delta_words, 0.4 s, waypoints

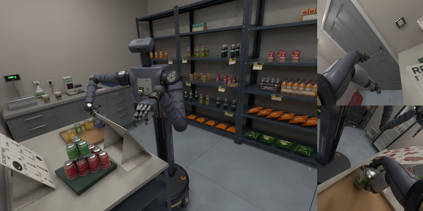R -481 615 1266, 16 98 -6, 91 -17 -37, 46, tips 15 16 124, 24 77 125, 6 77 125, -10 40 63, -21 39 57. L -124 367 792, -26 82 -51, 37 57 73, 96, tips 15 12 123, 21 -106 124, 4 -106 125, -13 -107 122, -28 -104 102. Base. Camera 694, -3 34 94, 100 9 0

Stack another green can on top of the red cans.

R up 80 tipaway 0 close 15t502527494i499485497m500486496r500500496l500500497 L away 1 tipaway 0 B500500500
